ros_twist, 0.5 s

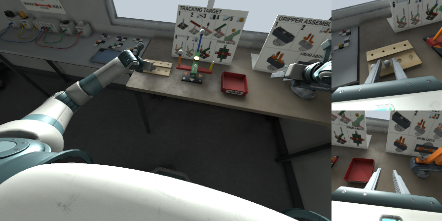R 686 -402 158, 71 -4 -71, -6 -100 0, 44. L 765 269 33, 73 -13 -67, -18 -98 0, 39. Base. Camera 123 16 567, 53 13 -84, 23 -97 0

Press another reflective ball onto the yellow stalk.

right_twist: {linear: {x: 0.000, y: 0.000, z: 0.000}, angular: {x: 0.00, y: 0.00, z: 0.00}}
right_gripper: {position: 0.044}
left_twist: {linear: {x: 0.003, y: -0.003, z: 0.000}, angular: {x: 0.00, y: 0.00, z: 0.00}}
left_gripper: {position: 0.039}
cmd_vel: {linear: {x: 0.000, y: 0.000}, angular: {z: 0.000}}
